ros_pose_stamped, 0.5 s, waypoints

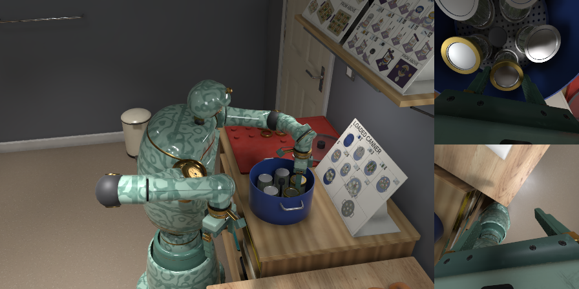R 229 -419 195, 0 0 -100, -48 -88 0, 110. L 502 14 113, 0 0 -100, 13 99 0, 63. Base. Camera 319 -1267 1100, -9 83 -54, 99 10 -1
right_pose: {position: {x: 0.2289, y: -0.4194, z: 0.1954}, orientation: {x: 0.969, y: -0.248, z: 0.002, w: 0.001}}
right_gripper: {position: 0.1100}
left_pose: {position: {x: 0.5020, y: 0.0136, z: 0.1127}, orientation: {x: -0.065, y: -0.998, z: -0.002, w: 0.002}}
left_gripper: {position: 0.0635}
base: {forward: 0.0000, left: 0.0000, turn_left: 0.000}

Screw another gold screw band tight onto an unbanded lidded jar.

right_pose: {position: {x: 0.2293, y: -0.4196, z: 0.1954}, orientation: {x: 0.969, y: -0.248, z: 0.003, w: 0.000}}
left_pose: {position: {x: 0.5017, y: 0.0137, z: 0.1076}, orientation: {x: -0.560, y: -0.829, z: 0.002, w: 0.004}}
left_gripper: {position: 0.0533}
base: {forward: -0.0001, left: -0.0001, turn_left: 0.000}
